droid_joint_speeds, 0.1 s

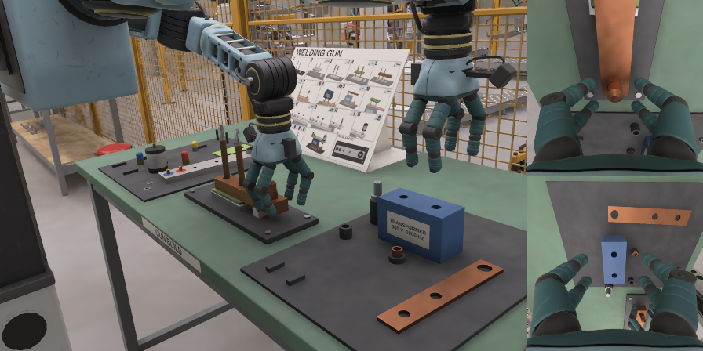R joints 80 77 -88 105 -94 84 27, 442 -384 165, 0 0 -100, -100 -1 0, 71, tips 18 -44 131, 19 44 131, -19 44 131, -19 -44 131. L joints 75 -9 -107 81 -103 74 94, 334 -127 48, 0 0 -100, 100 0 0, 50, tips 19 33 131, 19 -33 131, -19 -32 131, -19 33 131. Torso joints 804. Base. Camera -129 -778 381, 52 79 -33, 81 -58 -9

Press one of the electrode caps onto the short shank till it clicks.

[0.00, 0.00, 0.00, 0.00, 0.00, 0.00, 0.00, 0.36, 0.000, 0.000, 0.000, 0.000, 0.000, 0.000, 0.000, 0.000, 0.000, 0.000, 0.000, 0.000, -0.03, -0.05, -0.02, -0.06, -0.01, -0.02, 0.00, 0.55, 0.000, 0.000, 0.000, 0.000, 0.000, 0.000, 0.000, 0.000, 0.000, 0.000, 0.000, 0.000, 0.000, 0.000, 0.000, 0.00]
